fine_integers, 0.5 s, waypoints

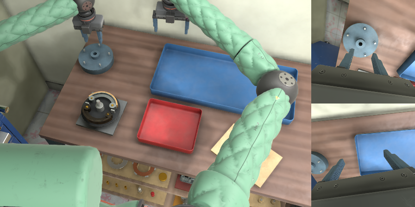R 909 -119 180, 0 0 -100, 0 -100 0, 110. L 855 195 142, 0 0 -100, 0 -100 0, 49. Camera -19 -217 1149, 51 10 -85, 14 -99 -3
90897,-11855,18046,31394,3,-28,11000,85534,19480,14189,-31405,-13,5,4944

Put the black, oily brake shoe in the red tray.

90870,-11819,18084,31400,4,-10,11000,85361,20524,8457,-31399,-7,3,6046
